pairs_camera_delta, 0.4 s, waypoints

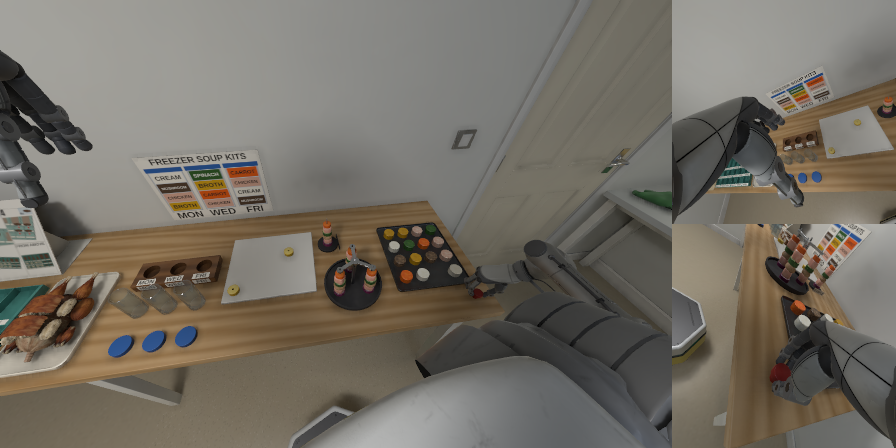R 503 241 789, 1 71 70, -93 -26 27, 24, tips 15 31 134, 26 72 135, 6 72 135, -11 44 64. L -310 -68 250, 0 71 70, 49 61 -62, 104, tips 9 10 133, 25 -112 135, 6 -113 135, -11 -113 131. Base. Head -29 44. Camera 762, 0 -71 -70

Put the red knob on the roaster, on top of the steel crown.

R: position x=-50 y=-41 z=-31 rotation rx=+0.0 ry=-8.3 rz=-7.9 grip=-15 thumb thumb_x=+2 thumb_y=+31 thumb_z=-12 index index_x=-2 index_y=-17 index_z=-6 middle middle_x=-1 middle_y=-16 middle_z=-7 ring ring_x=+0 ring_y=+1 ring_z=-3 | L: position x=-1 y=+1 z=-1 rotation rx=+0.1 ry=+0.0 rz=+0.0 | base forward=+0 left=+0 turn_left=+0.0
